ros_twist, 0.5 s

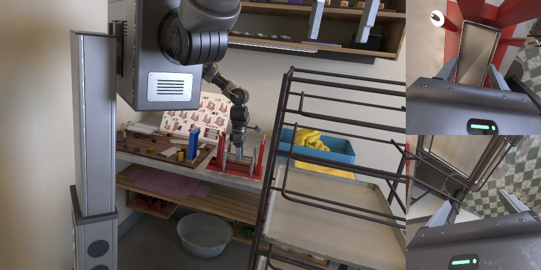R 300 -414 1450, 0 0 -100, 0 -100 0, 110. L 573 206 894, 12 -10 -99, -67 -74 0, 70. Base. Camera -226 -862 1423, 46 83 -32, 89 -45 10

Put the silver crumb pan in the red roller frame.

right_twist: {linear: {x: 0.000, y: 0.000, z: 0.000}, angular: {x: 0.00, y: 0.00, z: 0.00}}
right_gripper: {position: 0.110}
left_twist: {linear: {x: -0.006, y: -0.006, z: -0.055}, angular: {x: -0.13, y: 0.02, z: 0.02}}
left_gripper: {position: 0.060}
cmd_vel: {linear: {x: 0.000, y: 0.000}, angular: {z: 0.000}}
